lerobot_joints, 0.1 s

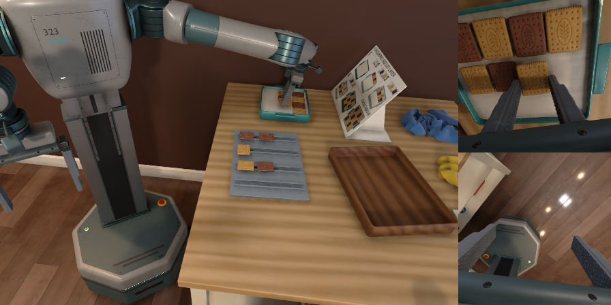R joints 87 40 -79 123 -87 98 -97, 495 -164 264, 0 0 -100, 0 -100 0, 128. L joints 81 47 115 82 80 69 109, 103 806 63, -20 -11 -97, 82 -57 -10, 47. Torso joints 789. Base. Camera 1077 -31 774, -67 38 -64, 47 88 3
{"right_j1.pos": 87.2, "right_j2.pos": 40.2, "right_j3.pos": -79.5, "right_j4.pos": 123.0, "right_j5.pos": -87.1, "right_j6.pos": 98.4, "right_j7.pos": -97.2, "right_grip.pos": 100, "left_j1.pos": 80.6, "left_j2.pos": 46.8, "left_j3.pos": 114.8, "left_j4.pos": 82.0, "left_j5.pos": 80.3, "left_j6.pos": 69.4, "left_j7.pos": 109.5, "left_grip.pos": 37, "t1.pos": 788.9, "forward.pos": 0.0, "left.pos": 0.0, "turn_left.pos": 0.0}

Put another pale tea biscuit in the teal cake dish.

{"right_j1.pos": 87.2, "right_j2.pos": 40.3, "right_j3.pos": -79.5, "right_j4.pos": 123.0, "right_j5.pos": -87.1, "right_j6.pos": 98.4, "right_j7.pos": -97.2, "right_grip.pos": 100, "left_j1.pos": 79.5, "left_j2.pos": 46.9, "left_j3.pos": 116.4, "left_j4.pos": 81.6, "left_j5.pos": 80.8, "left_j6.pos": 68.3, "left_j7.pos": 109.7, "left_grip.pos": 35, "t1.pos": 788.9, "forward.pos": 0.0, "left.pos": 0.1, "turn_left.pos": 0.0}
